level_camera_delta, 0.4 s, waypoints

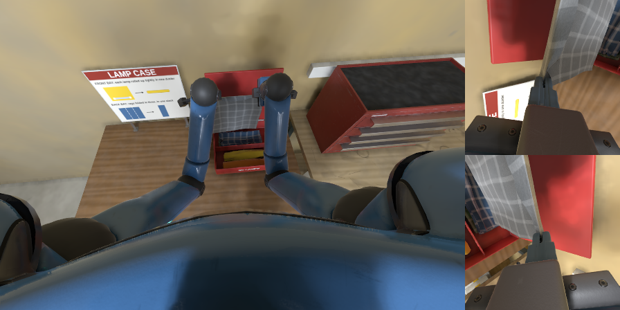R 110 464 521, -8 72 69, -7 -69 72, 2. L -93 466 502, -7 73 68, 7 69 -72, 2. Base. Head -6 63. Camera 834, 0 89 45, 100 0 0

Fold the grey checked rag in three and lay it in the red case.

R498499501500500499501 L495501500500499500501 B503481499
